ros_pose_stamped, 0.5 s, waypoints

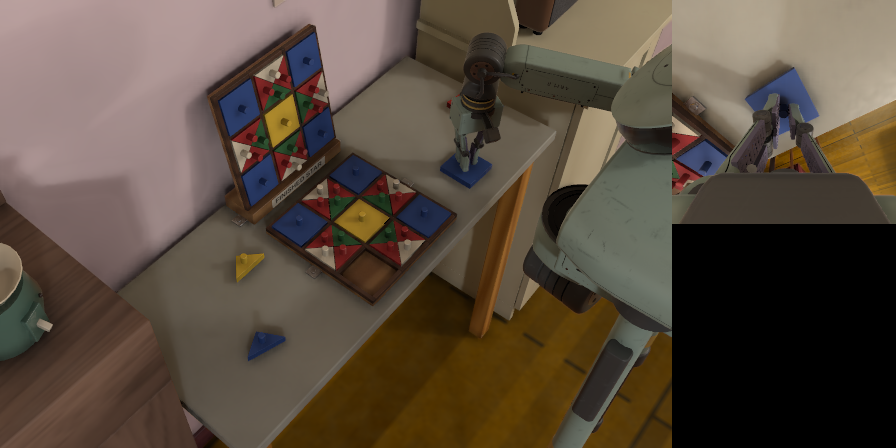R 550 -243 36, 0 0 -100, -56 -83 0, 11. Base. Camera 56 736 1133, 41 -48 -77, -77 -64 -1
pose: {position: {x: 0.5499, y: -0.2426, z: 0.0365}, orientation: {x: 0.957, y: -0.290, z: 0.001, w: 0.000}}
gripper: {position: 0.0106}
base: {forward: 0.0000, left: 0.0000, turn_left: 0.000}

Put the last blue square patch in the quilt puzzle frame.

pose: {position: {x: 0.5500, y: -0.2404, z: 0.0527}, orientation: {x: 0.957, y: -0.289, z: 0.001, w: -0.002}}
gripper: {position: 0.0002}
base: {forward: -0.0004, left: -0.0004, turn_left: 0.000}
